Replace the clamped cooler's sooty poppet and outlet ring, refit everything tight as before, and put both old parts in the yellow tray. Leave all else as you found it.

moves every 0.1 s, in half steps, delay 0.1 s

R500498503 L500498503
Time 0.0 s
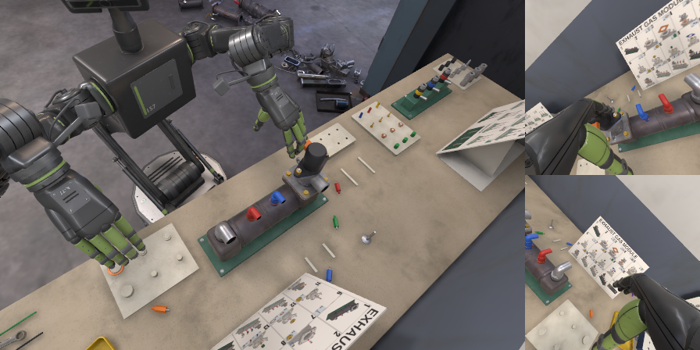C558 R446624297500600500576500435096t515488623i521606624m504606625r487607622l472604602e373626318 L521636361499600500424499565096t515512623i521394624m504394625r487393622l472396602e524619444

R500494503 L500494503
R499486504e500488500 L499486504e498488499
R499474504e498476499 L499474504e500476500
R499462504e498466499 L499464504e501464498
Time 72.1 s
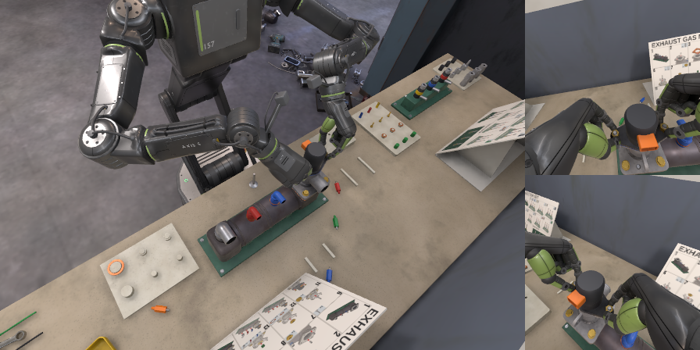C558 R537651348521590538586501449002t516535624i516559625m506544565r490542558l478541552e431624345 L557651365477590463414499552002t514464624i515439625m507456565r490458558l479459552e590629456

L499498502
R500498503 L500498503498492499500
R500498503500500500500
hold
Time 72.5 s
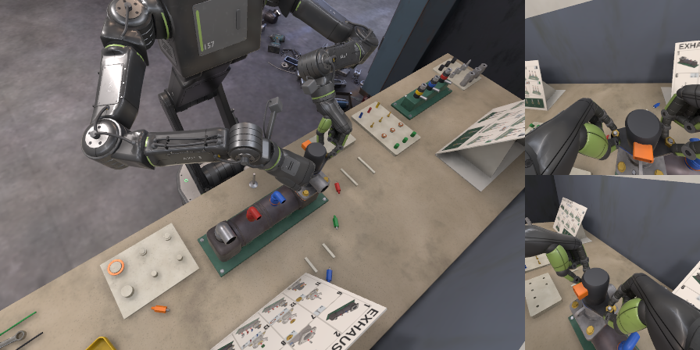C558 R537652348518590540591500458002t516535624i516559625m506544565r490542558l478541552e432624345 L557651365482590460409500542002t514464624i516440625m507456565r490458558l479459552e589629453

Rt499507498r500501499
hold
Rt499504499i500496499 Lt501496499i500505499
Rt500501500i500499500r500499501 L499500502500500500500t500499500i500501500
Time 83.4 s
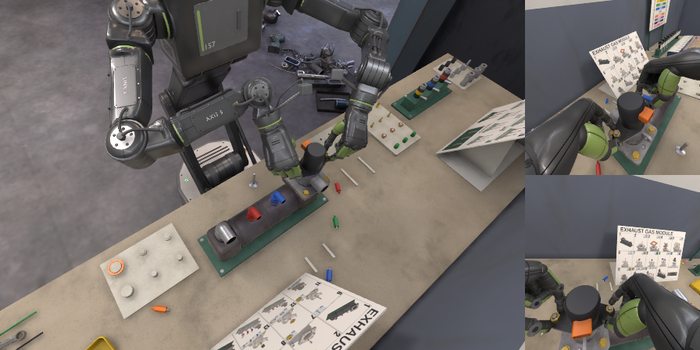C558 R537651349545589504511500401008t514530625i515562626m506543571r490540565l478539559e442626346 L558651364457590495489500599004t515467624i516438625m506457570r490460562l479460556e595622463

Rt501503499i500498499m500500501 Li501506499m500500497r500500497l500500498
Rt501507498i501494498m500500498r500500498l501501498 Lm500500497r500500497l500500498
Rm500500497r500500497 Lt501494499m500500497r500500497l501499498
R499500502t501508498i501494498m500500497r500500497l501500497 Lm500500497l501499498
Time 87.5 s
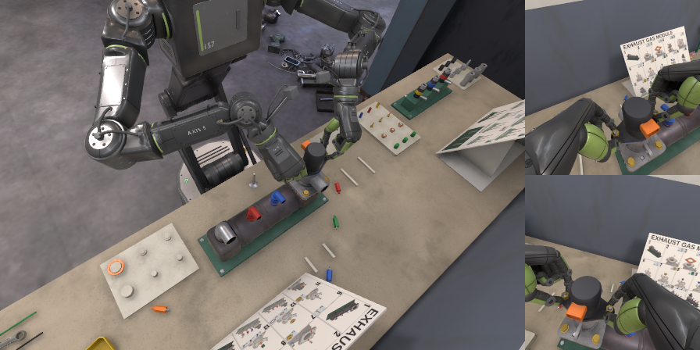C558 R537651348536590525557500418002t516535624i516559625m507544566r490541558l479540553e432625345 L557651364464590476443499582002t514465623i516440624m507456564r490458558l478459552e595624464

R499498502500496500500 L500498503
Rt499506498m500501499r500502499l500501499 Lt501499500i500501500m500500501
Li500500501m500500502r500500501l501500501
R499500502500498500500 L499498502500496500500m500500503l501501502
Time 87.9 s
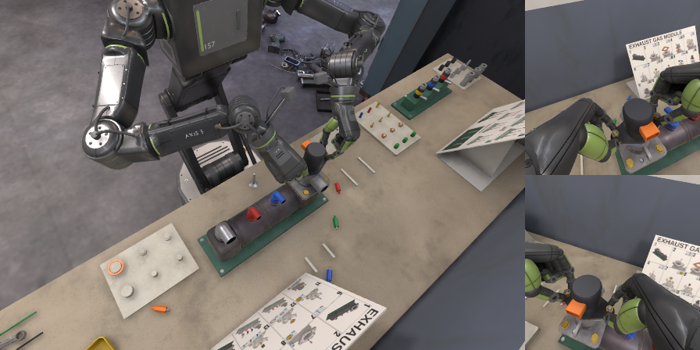C558 R537651348535590526559500419002t515535624i516559625m507544565r490542558l478541552e431625345 L557652364464590475442500582003t514465623i516440624m507456565r490458558l478459552e595624464

R500500500500474500500 L497498503500472500500i500501499r500500502
R503500500500448500500 L496498505500446500500t501498500i500502499
R504500498500434500500 L493496505498434499500l500500501e480504448
R504500498501434498500t500505499i501495499 L492496504498434499500
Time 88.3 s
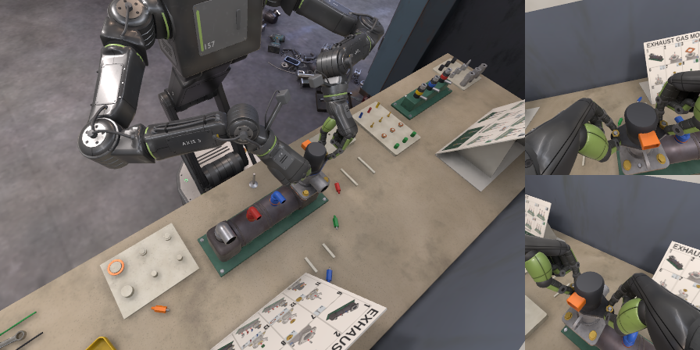C558 R537651348527590534577501437002t515535624i516559625m507545564r490543557l478541552e430624345 L558651365472590467423499563004t514466623i516439625m507456567r490458560l479460554e593625461

R503498500500456497500t500502500i500498500 L493498502498456499500t501499500i500501500
Rt500499500i500501500 Lt501501500i500499500l500500499
Rt500498500i499504500 L499500502
Rt500497500
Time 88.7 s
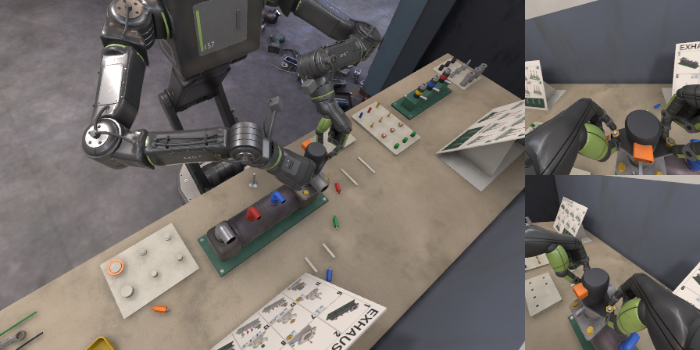C558 R537651348518590540591500459004t515533624i516560625m507545564r490543557l478541552e432624345 L557651365482590460409500541004t514466623i515438625m507456567r490458560l479460554e590626453

hold
Ri500502500
Ri500502500
R499498502500504500500 L499498502500504500500
R496500502502530501500e489504501 L501500498500530500500t501501500
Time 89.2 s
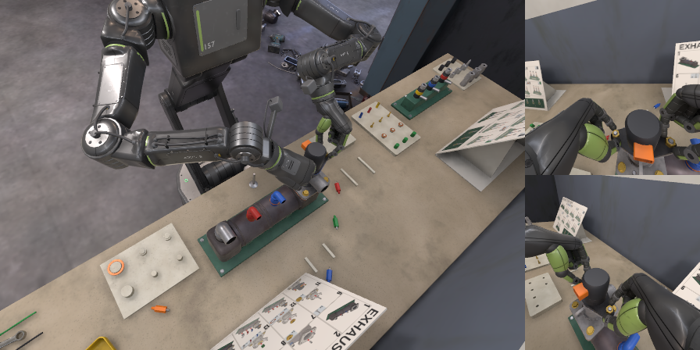C558 R537651348518590540591500458008t515531624i516563625m507545564r490543557l478541552e432624345 L557651365482590460409500542005t514467623i516438625m507456567r490458560l478460554e590626453

R493500505502560501500t500499500m500500502r500500502l500500502 L504502498502562501500
R492498509499578502500m500501504l500500503 L506502499502578501500
R495498509499586502500t500499500 L507500498500586500500e521480548
R498498509500586500500t500499500i500501500m499499506r500497504l501498503 L505498497500586500500t500501500m500500501l500500501e516470528
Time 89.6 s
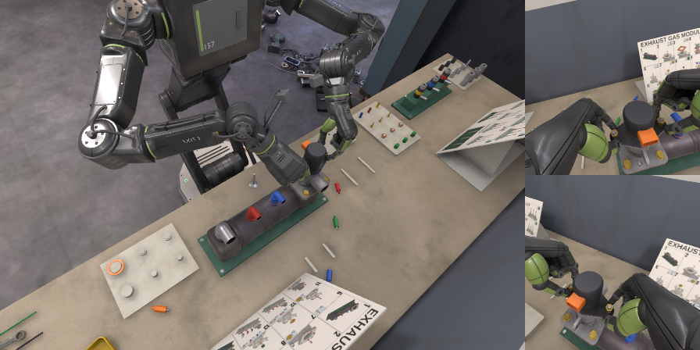C558 R537652349535590525556501417010t515530624i515564625m507545567r490543559l478541555e432625345 L557652364464590477444499583006t515467623i516438625m507456567r490458560l478460554e595623464

R499498507498582499500l501498503e568522511 L504500495500580500500
R498496506498572499500t500505500i500497500m500499505r500498506l501498504 L499500494499570502500t500498501i500498500m499501507r500502506l500501506
R496496505500542500500r500500504 L495498496499542502500
Rm500500502l500500502
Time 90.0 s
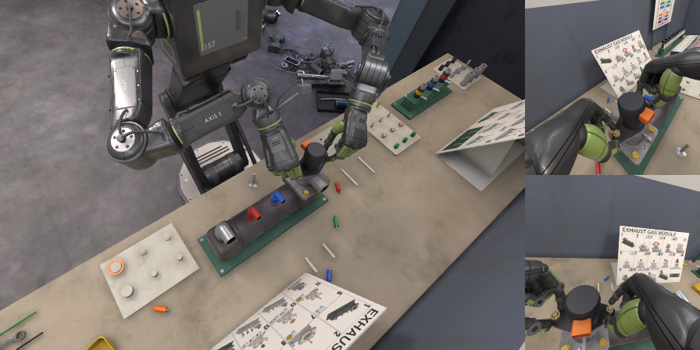C558 R537651349545589505512500401008t514531624i516563625m506544573r490540564l479539558e442628347 L558651364456590495488499599006t515468624i515436625m506457571r490460563l478461557e596620464

Rt501504500i500496501 Lt500499499i500501500l501500501
Rt501503499i500499500 Lt501495498i501506499m500500498r500499498l501500498
Rt501508498i501494498m500500498r500500498l500500498 Lm500500497r500500497
Rt500502499i500497499m500500501r500500501l501500500 Lt501495499m500500497l501500497
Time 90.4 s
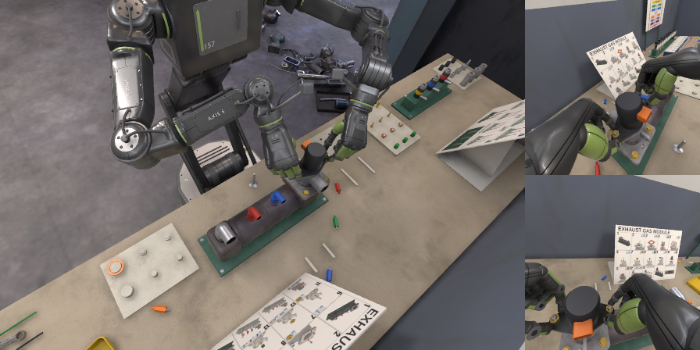C558 R537651349544590505510500401004t515534625i516561626m506544574r490540566l478539560e444628347 L558651364456590496490500599005t515467624i516436625m506457573r490460565l479461559e595620463

Rm500500501r500500501 Li500505499m500500497r500500497l500500497
Rt500505499i501494499m500500499r500500499l501500500 Lt501495499m500500497r500500497
Rt500507498i501492498m500500497r500500497l500500497 Lt501494499m500500497r500500497l500500498
Li500503499m500500497r500500497l500499498
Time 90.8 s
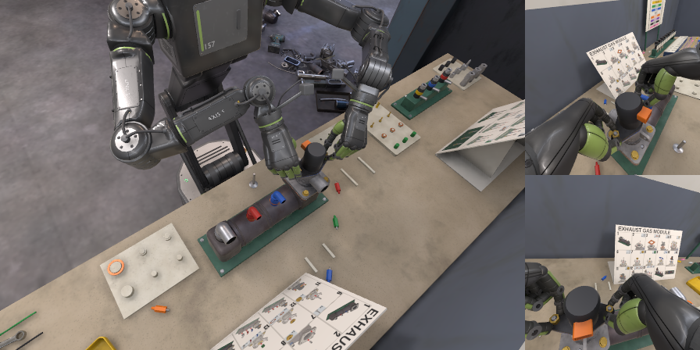C558 R537651349544590505510500401002t515535624i516560626m506544573r490540565l479539559e444628347 L558651364456590496490500599003t515466624i516440624m506457569r491460561l479461555e595620463

Rm500500497r500500497 Lm500500497l500499498
R499500502500494500500m500500497r500500497l501501498 L499502502500494500500t501494498i500504499r499499498l500499498
R500500497500466500500m500500497l501501498 L496502505500466500500m500499498e500512510
R501502496500436500500m500500497r500500497l500501498 L497502507501438498500e494534511
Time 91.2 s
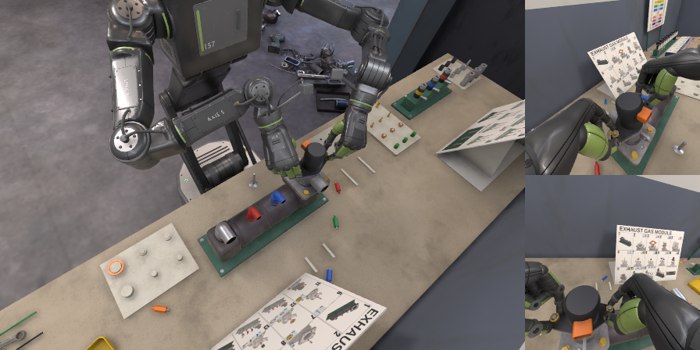C558 R537651349543590507515500401002t515535624i516560626m506544570r490540561l479540556e443628347 L558651364456590494485500599003t515466624i516440624m506457566r490460558l479460553e595620464

R501502496500420500500m500500497r500501498l500500498 L495502509501420498500r500498499l500499499e488542498
R502502494501414498500m500500497r500501498l500501498 L495500506500414500500e485530477
R504500495501414498500m500500497e471474492 L497500507500414500500e481520459
R505498497501420498500r499501499l500501499 L495498506498418499500e473512437
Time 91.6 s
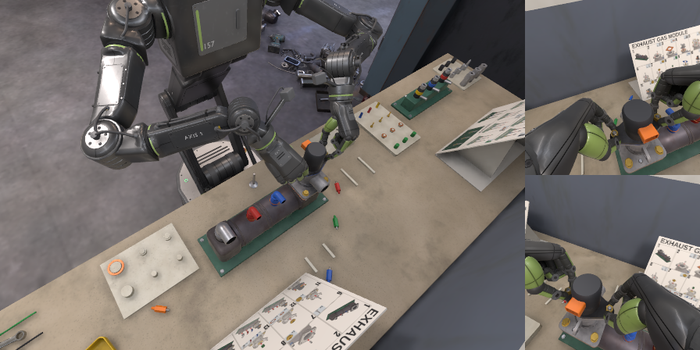C558 R537651348529590532574501432002t516535624i516559626m507544566r490541559l479541553e430623345 L557651365469590469428499569002t515464623i516439624m506456565r490458557l478458552e593628461

R504498498501432498500t500504499i501495499m500500499r500501499 L495496503498428499500t501498499i501503499e475500436
R503498500500462497500t500501500i500499500m500500501r500500501 L497498503498458499500t501500500i500501500
Rt500499500i500502500l500499501 Lt501502500i500499500
R499498504500498500500t500497500i499504500r500499501 Li500498500
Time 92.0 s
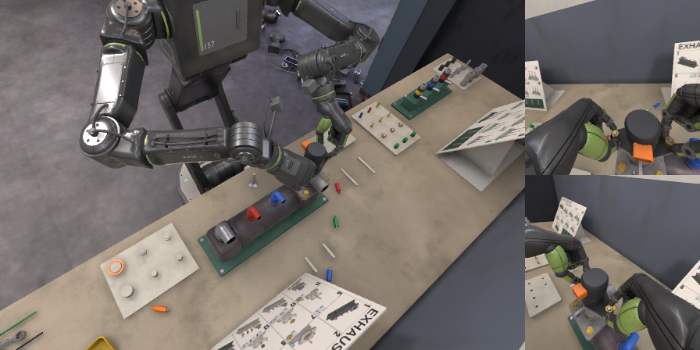C558 R537651348518590540591500458003t516534624i516559626m507544565r490541559l478541552e432622344 L557651365482590460409500542003t514465623i516439625m506456565r490458557l478458552e589628453

Rt500496500i499505500
Rt500497500
Ri500504500 Li500501500
hold
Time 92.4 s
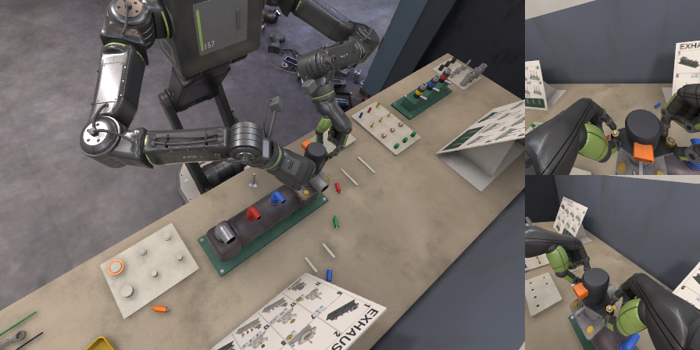C558 R537651348518590540591500459009t516530624i515563626m507544566r490540559l478540553e432622344 L557651365482590460409500541004t515466623i516437625m506456565r490458557l478458552e589628453

R500500503500510500500i500501500 L500498500500510500500t500501501
R497500503500538500500m500499503r500500502l500500502e489508501 L501498498500538500500
R493500505499564502500t500499500m500498504l501499504 L504500498502564501500
R492498509499578502500 L506502499502580501500e526482560
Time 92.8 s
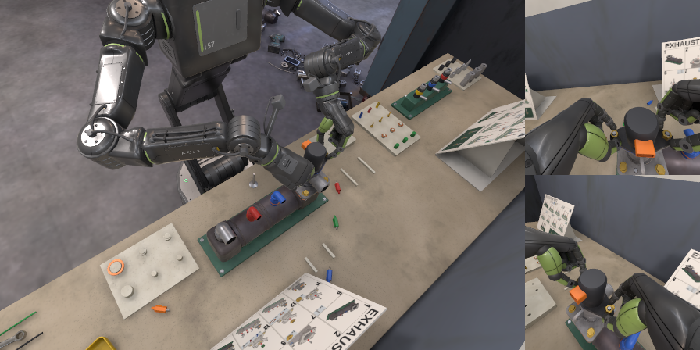C558 R537652348527590534577501436009t516530624i515565626m507543568r490540561l478540555e430623345 L557652364472590467423499564005t515467624i516438625m506456565r490458557l478458552e592627459

R494496508500586500500m500500502r500500502 L507500498500586500500
R498498506500586500500m500501503r500500502l500500501 L505498497499584502500e514474524
R498498506500582500500m500501504r500500502l500500502 L502500494499580502500t500500499i500502499
R498496506498566499500t499504500i500495500m499501504r500500504l500500502 L499500494497564500500t500499500i499500500m500501510r500502509l501503508
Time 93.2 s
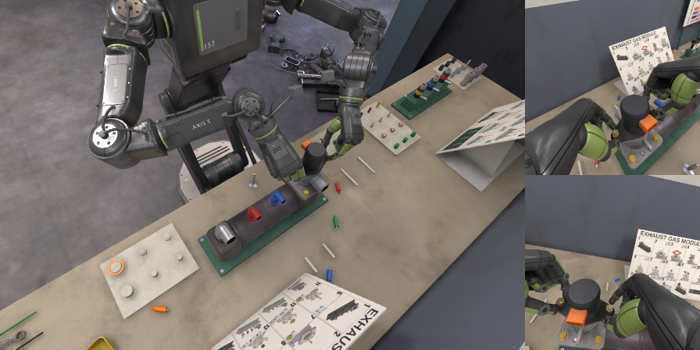C558 R537651349543590512525500403010t516529624i515565626m507543572r490540563l479539558e439625345 L558651364458590490475499597006t515467624i516438625m506456565r490458557l478458552e595622465

R496498505499536502500 L494498498497536500500t501495499i500503499m500501508r500502507l501502506
Rt500505500i501494500 Lt501493499i501504499m500500503r500501502l500501502
Rt501502499i501497499 Lm500500497l500500498
Rt501507498i501493498m500500498r500500498l500500499 Lr500500497l501500498
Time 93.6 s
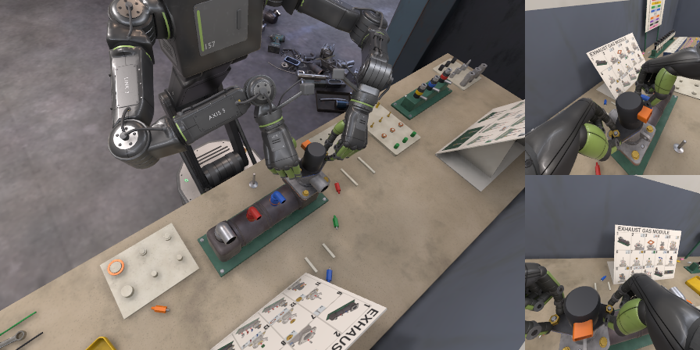C558 R537651349544590504509500400005t515532625i516561626m506544574r490540566l479539559e444626346 L558651364456590495490500600003t515465624i516439624m506457571r490459562l479461557e595622463

Rt501507498i501492498m500500497r500500497l501500497 Lm500500497r500500497l501499498
Lm500500497l501499498
Rt500505499i501494498m500500497r500500497l501500497 L497500500m500500497r500499498
R500500500500488500500m500500497r500500497 L497500500501488498500m500499498r500499498l500499498
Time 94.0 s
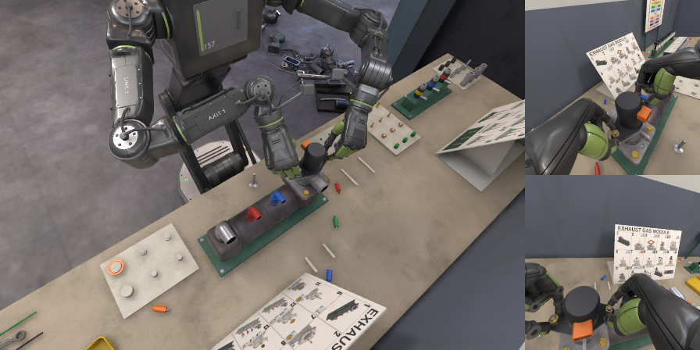C558 R537651349543590504510500400002t516534624i516559626m506544571r491540563l479539556e444626346 L558651364456590495490500600002t514465624i516440624m507457566r490459559l479460554e595622463

R501500498501458498500m500500497l500500498 L496500505503458500500e500512510
R501500496501432498500m500500497r500500497l500500498 L495500506500434500500e492536509
R501500496500420500500 L494500508500420500500e487540494
R501500496500414500500m500500497r499501498l500501498 L494500508500412500500
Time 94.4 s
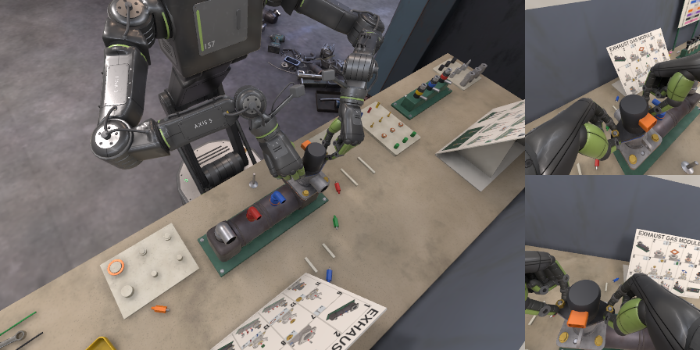C558 R537651349538590520544501410002t516535624i516559625m506544568r491540560l479539554e436625345 L558651364460590482457499590002t514465624i516440624m507456565r490459558l479459552e595625465

R503500497501416498500e474478494 L493498505498414499500
R505498497500420497500 L493496505498418499500e477508440
R504498498500438497500t500503499i500496499 L495496503497434500500t502498500i500502500e477498443
R502498501500468497500t500501500i500501500m500500501l500499501 L497496500498466499500t501500500i500501500
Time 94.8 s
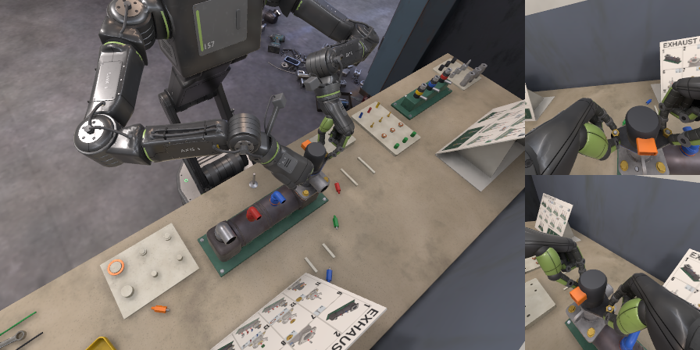C558 R537651348521590538587501451002t516534624i516558625m506544565r490541559l479540553e430621344 L557651365478590462413499549002t514464624i516439624m507456565r490459558l479459552e590630457

R500498503t500499500i500503500r501500500 L499498502t500502500i500499500
Rt500497500i500505500
hold
hold
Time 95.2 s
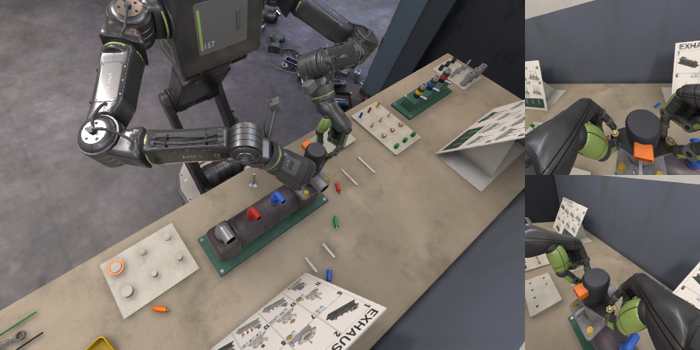C558 R537651348518590540591500459007t516532624i516562625m506544566r491541559l478539554e432621344 L557651365482590460409500542004t514466624i516438624m507456565r490459558l479459552e589629453

Rt500498500m500500502r499500502l501500502 Lt501500500
Ri499501500r499499504
R497498503500514500500m500500502l500500502e499510502 L502498501500514500500
R493500505500546503500m500500502l500500502e492528507 L503500500500546500500
R492500507500572503500m500500502r500500502e492528507 L504500498500572500500i500501500
